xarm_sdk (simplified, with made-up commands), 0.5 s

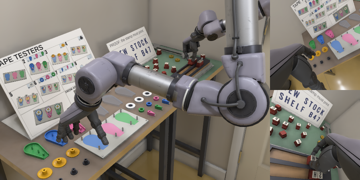R 211 -460 70, -11 4 -99, 80 -59 -11, 4, tips 14 33 124, 21 59 125, 5 45 62, -12 43 56, -28 40 50. L 338 334 167, -19 1 -98, -96 21 19, 96, tips 15 12 123, 26 -105 124, 5 -106 125, -16 -106 122, -40 -102 103. Base. Camera -23 907 708, 31 -80 -51, -94 -35 -2
right.set_servo_cartesian([211.2, -460.2, 70.4, -173.4, 2.0, 54.1])
right.set_gripper_position(34)
right.move_thumb(14.2, 33.0, 123.9)
right.move_index(21.5, 58.5, 125.1)
right.move_middle(5.0, 45.3, 62.4)
right.move_ring(-11.8, 42.7, 55.6)
right.move_little(-27.8, 40.4, 50.3)
left.set_servo_cartesian([338.3, 334.1, 167.1, 169.0, -1.8, -102.1])
left.set_gripper_position(850)
left.move_thumb(15.0, 12.0, 123.1)
left.move_index(25.9, -105.4, 124.4)
left.move_middle(5.0, -106.2, 125.3)
left.move_ring(-16.1, -106.4, 121.7)
left.move_little(-39.7, -102.0, 103.2)
base.move(0.0, 0.0, 0.0)

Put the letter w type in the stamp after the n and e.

right.set_servo_cartesian([208.8, -462.9, 61.4, -178.0, 0.5, 53.5])
right.set_gripper_position(0)
right.move_thumb(16.7, 43.8, 120.8)
right.move_index(20.5, 48.1, 121.1)
right.move_middle(5.0, 44.9, 62.8)
right.move_ring(-11.7, 42.8, 55.5)
right.move_little(-27.4, 39.6, 51.0)
left.set_servo_cartesian([338.3, 334.0, 167.1, 169.1, -1.8, -102.1])
